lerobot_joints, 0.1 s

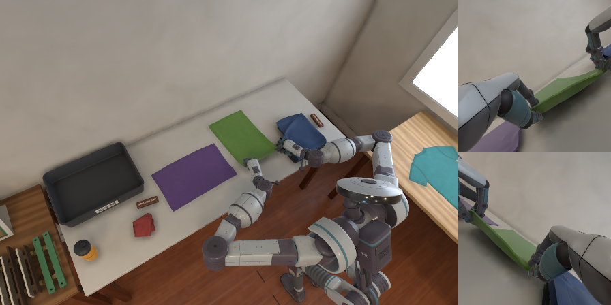R joints 106 57 -85 135 2 -64 82, 712 -90 52, 57 15 -81, 78 21 59, 0, tips 19 44 154, 30 62 155, 5 63 154. L joints 120 63 -101 136 0 -61 91, 714 146 55, 58 -11 -81, -79 17 -59, 0, tips 25 -47 154, 33 -67 156, 5 -58 153. Torso joints 273. Base. Camera 115 837 1546, 41 -36 -84, -56 -83 8
{"right_j1.pos": 106.1, "right_j2.pos": 56.9, "right_j3.pos": -85.2, "right_j4.pos": 135.0, "right_j5.pos": 1.9, "right_j6.pos": -63.8, "right_j7.pos": 82.2, "right_grip.pos": 0, "right_thumb_x.pos": 18.9, "right_thumb_y.pos": 44.0, "right_thumb_z.pos": 154.4, "right_index_x.pos": 29.6, "right_index_y.pos": 61.8, "right_index_z.pos": 154.6, "right_middle_x.pos": 5.4, "right_middle_y.pos": 63.3, "right_middle_z.pos": 154.5, "left_j1.pos": 120.0, "left_j2.pos": 62.9, "left_j3.pos": -100.6, "left_j4.pos": 135.8, "left_j5.pos": 0.1, "left_j6.pos": -61.2, "left_j7.pos": 90.9, "left_grip.pos": 0, "left_thumb_x.pos": 25.4, "left_thumb_y.pos": -47.1, "left_thumb_z.pos": 153.8, "left_index_x.pos": 33.1, "left_index_y.pos": -66.6, "left_index_z.pos": 155.5, "left_middle_x.pos": 5.4, "left_middle_y.pos": -57.5, "left_middle_z.pos": 152.7, "t1.pos": 272.9, "forward.pos": 0.0, "left.pos": 0.0, "turn_left.pos": 0.0}

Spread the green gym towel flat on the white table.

{"right_j1.pos": 104.8, "right_j2.pos": 57.1, "right_j3.pos": -85.5, "right_j4.pos": 136.0, "right_j5.pos": 0.5, "right_j6.pos": -64.6, "right_j7.pos": 82.6, "right_grip.pos": 0, "right_thumb_x.pos": 24.2, "right_thumb_y.pos": 75.9, "right_thumb_z.pos": 142.6, "right_index_x.pos": 28.1, "right_index_y.pos": 43.3, "right_index_z.pos": 145.7, "right_middle_x.pos": 6.8, "right_middle_y.pos": 54.1, "right_middle_z.pos": 149.7, "left_j1.pos": 118.7, "left_j2.pos": 63.4, "left_j3.pos": -100.8, "left_j4.pos": 136.8, "left_j5.pos": -1.4, "left_j6.pos": -61.7, "left_j7.pos": 91.3, "left_grip.pos": 0, "left_thumb_x.pos": 24.9, "left_thumb_y.pos": -75.4, "left_thumb_z.pos": 142.1, "left_index_x.pos": 29.2, "left_index_y.pos": -47.6, "left_index_z.pos": 147.3, "left_middle_x.pos": 6.4, "left_middle_y.pos": -52.0, "left_middle_z.pos": 149.5, "t1.pos": 272.9, "forward.pos": 0.0, "left.pos": 0.1, "turn_left.pos": 0.0}
